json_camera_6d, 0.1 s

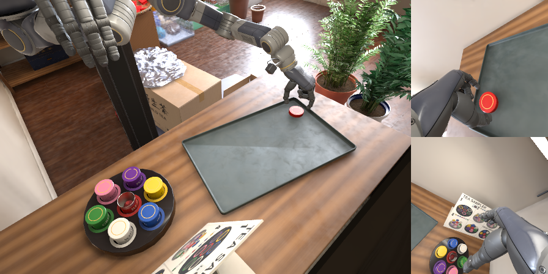R -161 -150 371, 7 68 73, 49 61 -62, 96, tips 15 -12 123, 21 106 124, 4 106 125, -13 107 122, -28 104 102. L 329 -120 871, 10 69 72, -87 -30 40, 41, tips 15 -9 125, 15 -85 125, 6 -44 74, -10 -40 66, -22 -39 59. Base. Camera 624, -8 -68 -73
{"right": {"position": [-0.161, -0.150, 0.371], "rotation": [0.867, -0.403, 0.293, 0.493, 0.609, -0.621], "gripper": 0.096, "thumb": [0.015, -0.012, 0.123], "index": [0.021, 0.106, 0.124], "middle": [0.004, 0.106, 0.125], "ring": [-0.013, 0.107, 0.122], "little": [-0.028, 0.104, 0.102]}, "left": {"position": [0.329, -0.120, 0.871], "rotation": [-0.492, 0.659, -0.570, -0.866, -0.298, 0.403], "gripper": 0.041, "thumb": [0.015, -0.009, 0.125], "index": [0.015, -0.085, 0.125], "middle": [0.006, -0.044, 0.074], "ring": [-0.010, -0.040, 0.066], "little": [-0.022, -0.039, 0.059]}, "base": [0.000, 0.000, 0.000]}

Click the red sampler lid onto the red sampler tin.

{"right": {"position": [-0.162, -0.150, 0.371], "rotation": [0.867, -0.404, 0.292, 0.493, 0.608, -0.622], "gripper": 0.096, "thumb": [0.015, -0.012, 0.123], "index": [0.021, 0.106, 0.124], "middle": [0.004, 0.106, 0.125], "ring": [-0.013, 0.107, 0.122], "little": [-0.028, 0.104, 0.102]}, "left": {"position": [0.332, -0.114, 0.877], "rotation": [-0.484, 0.662, -0.572, -0.869, -0.287, 0.403], "gripper": 0.041, "thumb": [0.015, -0.009, 0.125], "index": [0.015, -0.085, 0.125], "middle": [0.006, -0.044, 0.075], "ring": [-0.010, -0.041, 0.066], "little": [-0.022, -0.039, 0.059]}, "base": [0.000, 0.000, 0.000]}
